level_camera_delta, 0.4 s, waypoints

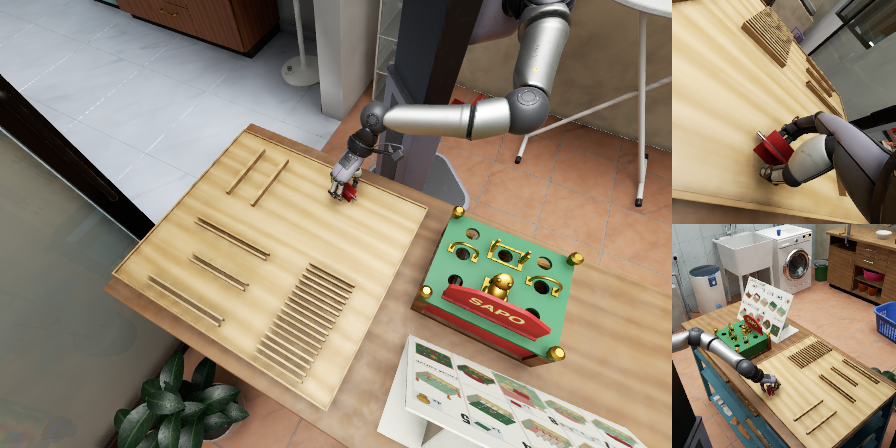R 10 721 497, 1 100 0, -76 1 -65, 40, tips 13 13 105, 20 66 106, 5 65 105, -8 34 56. Base. Camera 748, -2 88 48, 100 3 0

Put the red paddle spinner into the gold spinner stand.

R499499499500501501486t500507500i500492500m500492500r500500500 B500500500
